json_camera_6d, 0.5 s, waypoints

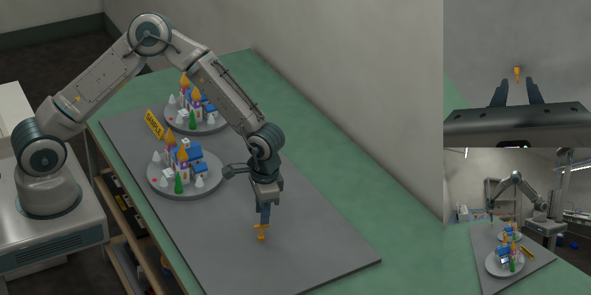R 101 163 1642, 0 79 61, -22 -59 77, 33. Base. Camera 2052, 0 -79 -61
{"arm": {"position": [0.101, 0.163, 1.642], "rotation": [-0.976, 0.137, -0.171, -0.219, -0.594, 0.775], "gripper": 0.033}, "base": [0.000, 0.000, 0.000]}

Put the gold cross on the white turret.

{"arm": {"position": [0.100, 0.223, 1.687], "rotation": [-0.979, 0.126, -0.160, -0.204, -0.594, 0.778], "gripper": 0.033}, "base": [0.000, 0.000, 0.000]}
